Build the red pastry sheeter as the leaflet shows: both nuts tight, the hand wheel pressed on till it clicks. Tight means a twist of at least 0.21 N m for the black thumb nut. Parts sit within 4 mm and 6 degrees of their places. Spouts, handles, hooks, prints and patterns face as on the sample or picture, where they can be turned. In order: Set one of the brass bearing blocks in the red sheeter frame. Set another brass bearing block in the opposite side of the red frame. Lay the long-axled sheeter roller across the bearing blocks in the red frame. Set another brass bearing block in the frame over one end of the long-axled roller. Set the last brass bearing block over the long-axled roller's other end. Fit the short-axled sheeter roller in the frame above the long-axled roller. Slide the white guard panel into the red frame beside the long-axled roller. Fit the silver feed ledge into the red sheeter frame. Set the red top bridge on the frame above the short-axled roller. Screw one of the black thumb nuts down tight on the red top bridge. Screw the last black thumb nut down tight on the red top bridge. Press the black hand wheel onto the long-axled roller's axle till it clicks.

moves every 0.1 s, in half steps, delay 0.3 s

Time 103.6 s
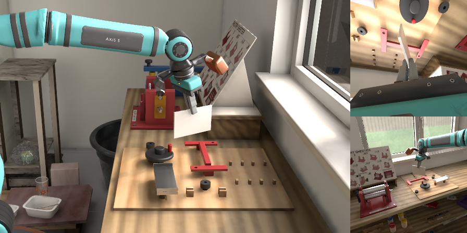C520 R518624592524596516442501581004

R473464639503460501500
R472464637503462501500
R472464637502462499500
R470464638502462499500
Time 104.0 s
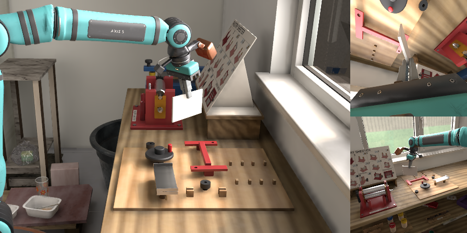C520 R514618616519596521425500566004

R471464640502460499500
R472464637501460502500
R472466637501460502500
R472466637501462502500
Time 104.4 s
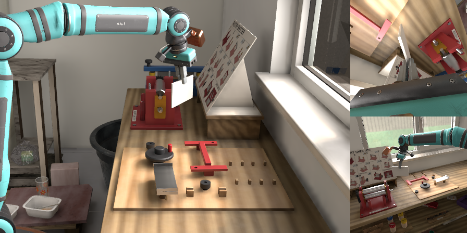C520 R510612639514596525412501548004

R472464637503462501500
R472464637502462499500
R472468634502462499500
R474484622500466500500
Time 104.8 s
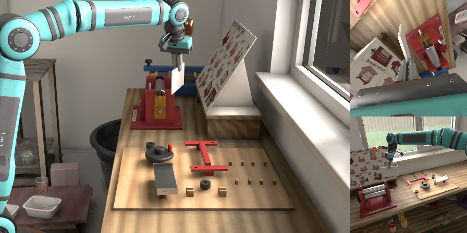C520 R505606665507596528403500524004

R476502606501470502500
R482530577501478502500
R488548552501484502500
R492552529
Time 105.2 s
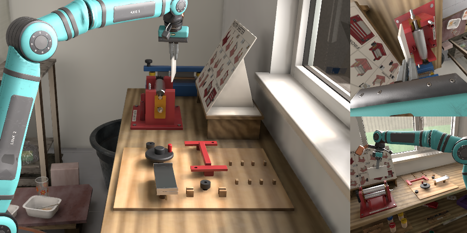C520 R502603685502596528400500505004

R494542513502496499500
R495524503
hold
hold
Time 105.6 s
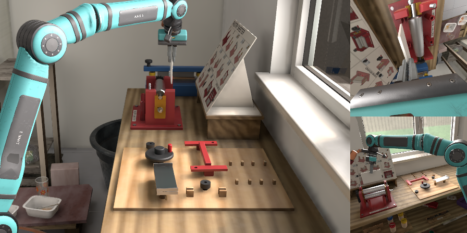C520 R500611694498596529400499496004

hold
hold
R497510499
R497522499
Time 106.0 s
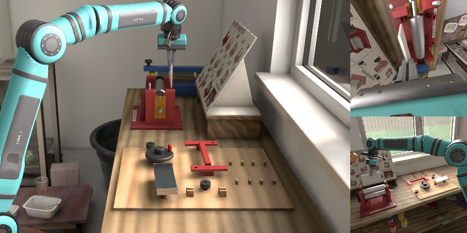C520 R500613694499596529400500496004

R497540499
R497550499
R497556499
R496558498
R496558498
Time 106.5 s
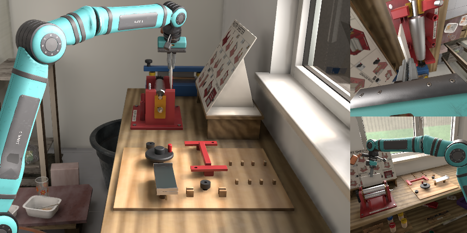C520 R500618694499596529400500496004

R499558498
R499558498
R499556498
R497550499
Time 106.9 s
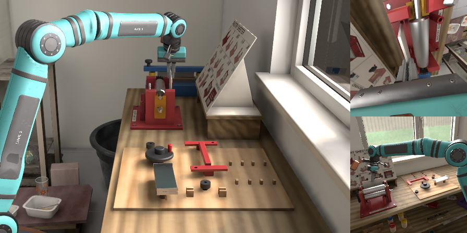C520 R500629694499596529400500496004

R496540498
R497530499
R497522499
R497520499
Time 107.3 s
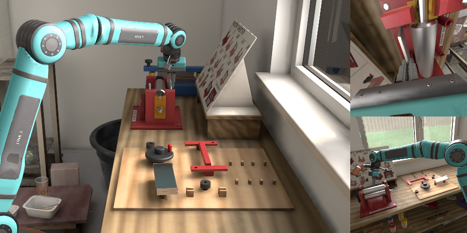C520 R500639694499596529400500496004

R497522499
R499528498
R499532498
R499528498
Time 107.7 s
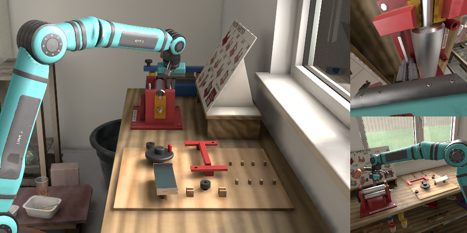C520 R500643694499596529400500496004

R497520499
hold
R496502498
hold
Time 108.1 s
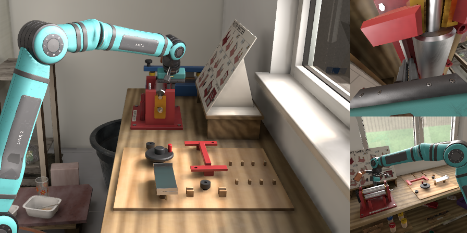C520 R500649694499596529400500496004

hold
hold
R499498498500500500510
R500496500500500500507
hold
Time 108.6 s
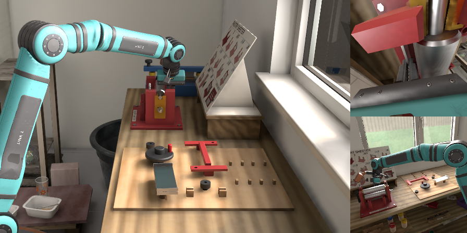C520 R500650694499596529400500496004

hold
hold
hold
hold
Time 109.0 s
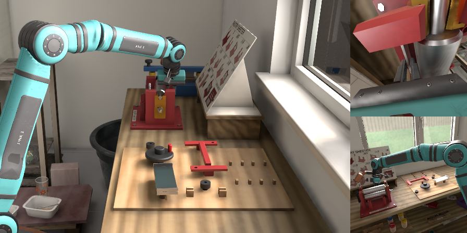C520 R500650694499596529400500496011

hold
R496476498
R496452498
R497420499
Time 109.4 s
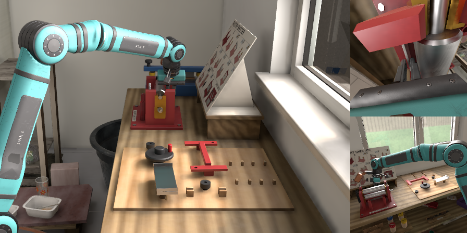C520 R500650694499596529400500496011

R499400498
R499392494
R497398483
R497426453
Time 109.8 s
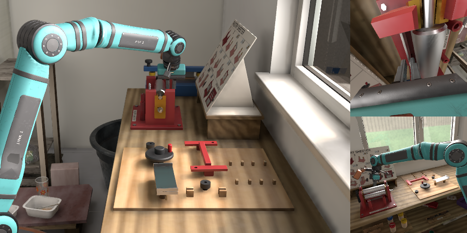C520 R500637694499596529400500496011

R496462418498498501540
R498492386497498499540
R497510366497498499540
R496518359497498499532
